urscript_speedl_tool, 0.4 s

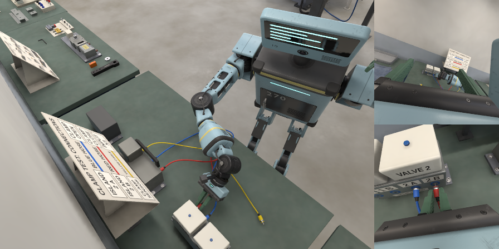R 12 966 401, -53 73 -43, -65 -2 76, 13. L 570 501 577, -80 7 -59, -59 -17 79, 110. Base. Camera 1025, -3 76 65, 100 4 0

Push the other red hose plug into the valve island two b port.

speedl(in_tool([0.019, 0.000, 0.017, 0.00, 0.00, 0.00]), a=5) # right
rq_move(255) # right
speedl(in_tool([0.000, 0.000, 0.000, 0.00, 0.00, 0.00]), a=5) # left
rq_move(0) # left
set_base([0.000, 0.000, 0.000])
